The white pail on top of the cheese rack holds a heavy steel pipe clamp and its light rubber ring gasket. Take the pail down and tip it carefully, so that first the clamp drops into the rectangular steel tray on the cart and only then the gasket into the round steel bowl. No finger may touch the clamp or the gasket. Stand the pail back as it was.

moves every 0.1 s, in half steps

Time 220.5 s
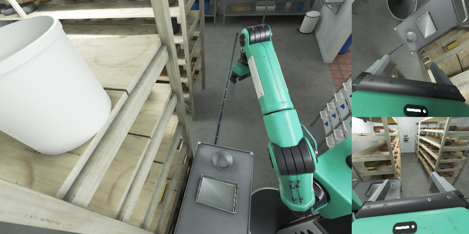C551 R702665403410519539537485592110e780736415 L551629380501600500412501453110e563617298

R498498496 L498498496
R498494496 L498496496
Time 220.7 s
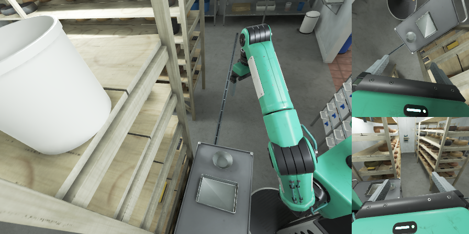C551 R702665403410519539537485592110e780736415 L551628380501600500412501453110e563617298

R498486496e500488500 L500486496e499486503
R500472496e496476502 L499472494e498472501
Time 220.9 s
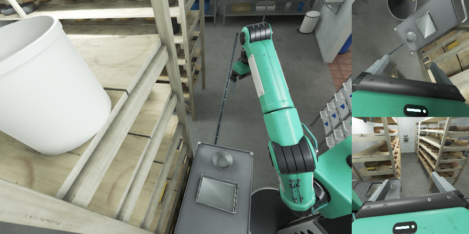C551 R702663403410519539537485592110e780735415 L551626380501600500412501453110e563616299

R499460494e498462501 L499460494e499460503
R499450494e505452497 L497450495e501458506
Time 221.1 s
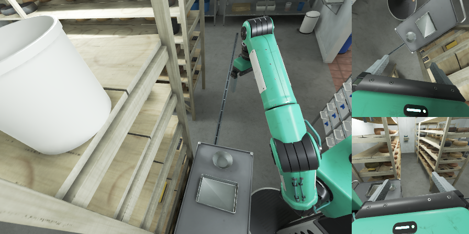C551 R702659403410519539537485592110e780730415 L551622380501600500412501453110e563612298

R498444496e509444496 L498444496e505456511
R498448496e504450498 L498450496e502456508
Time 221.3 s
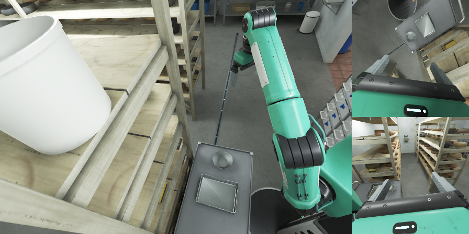C551 R702652403410519539537485592110e781724414 L551616380501600500412501453110e564607299

R498454496e498458501 L498458496e497458504
R498458496e496462502 L498460496e496460502
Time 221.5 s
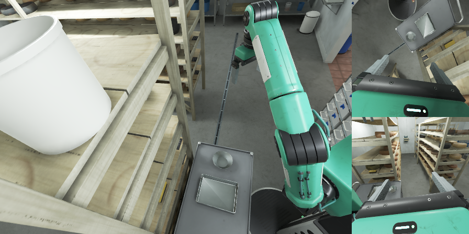C551 R702648403410519539537485592110e781719415 L551611380501600500412501453110e564602299

R498458496e498462501 L497458495e497460504
R500456496e498460501 L497458495e499458503
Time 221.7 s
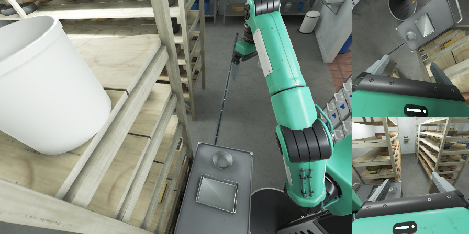C551 R702644403410519539537485592110e781715415 L551607380501600500412501453110e563598299

R499454494e500458500 L499456494e502458504
R499458494e500460500 L500458496e499458503
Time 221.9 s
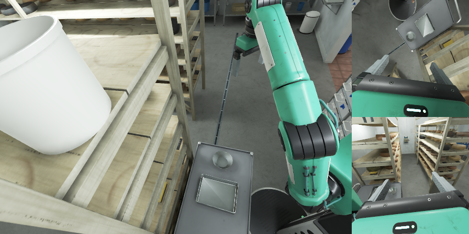C551 R702639403410519539537485592110e781710415 L551602380501600500412501453110e564593299

R498456496e500460500 L500456496e497458504
R498454496e498458501 L498456496e499458503
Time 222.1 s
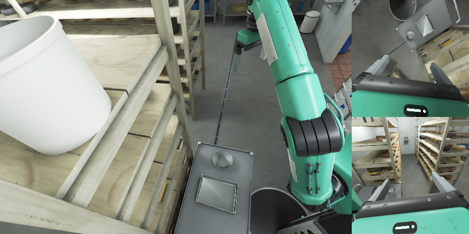C551 R702634403410519539537485592110e781706414 L551598380501600500412501453110e563589299

R498458496e498460501 L497458495e499458503
R498466496e493470503 L497466495e497460499
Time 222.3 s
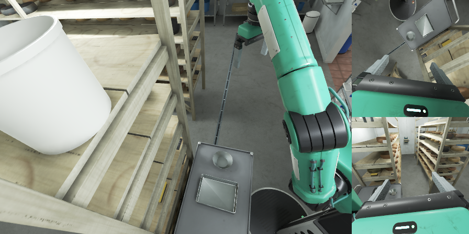C551 R702630403410519539537485592110e781701415 L551593380501600500412501453110e563584299

R498478496e489482505 L497478495e496468497
hold
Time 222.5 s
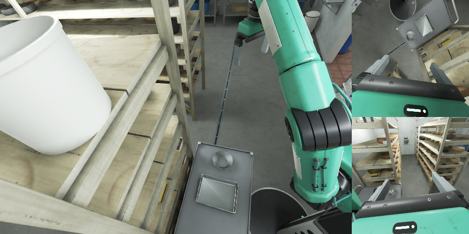C551 R702628403410519539537485592110e780699415 L551592380501600500412501453110e563580298

hold
R500498496
